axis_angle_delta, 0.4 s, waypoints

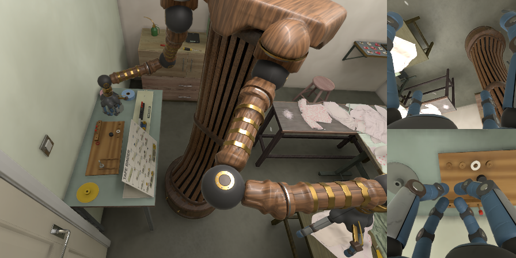R 354 -593 156, 1 0 -100, 100 7 1, 20, tips 0 -20 179, 20 0 179, 0 20 179, -20 0 179. L 218 690 601, 0 0 -100, 94 -34 0, 195, tips 0 110 179, 110 0 179, 0 -110 179, -110 0 179. Base. Camera 734 451 1339, -48 -38 -79, -71 70 10

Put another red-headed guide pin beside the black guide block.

right position: 15.7 -0.9 -0.5; rotation: 0.10 -0.01 1.00 1.5; gripper: 2.0; thumb: 0.0 0.0 0.0; index: 0.0 0.0 0.0; middle: 0.0 0.0 0.0; ring: 0.0 0.0 0.0
left position: 0.1 0.0 0.0
base: 0.0 0.0 0.0
